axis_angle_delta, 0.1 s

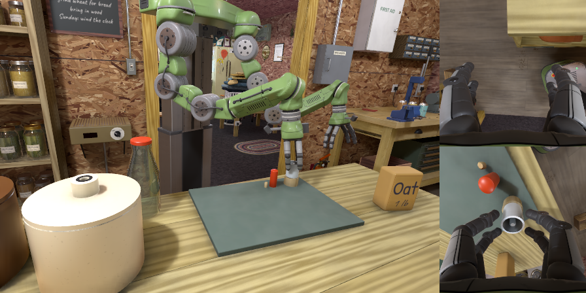R 520 -28 93, 14 10 -98, -54 84 0, 43, tips 19 -30 146, 18 30 146, -18 30 147, -18 -29 147. L 502 445 69, 21 1 -98, -37 -93 -8, 126, tips 18 74 147, 18 -74 147, -18 -74 147, -18 74 147. Base. Camera 900 -769 396, -67 67 -31, 70 71 4

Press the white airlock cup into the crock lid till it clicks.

right position: 0.0 0.1 -1.4; rotation: -0.24 -0.85 0.46 0.1; gripper: 3.6; thumb: 0.0 0.5 0.0; index: 0.0 -0.5 0.0; middle: 0.0 -0.5 0.0; ring: 0.0 0.6 0.0
left position: 0.0 0.0 0.0
base: 0.0 0.0 0.0
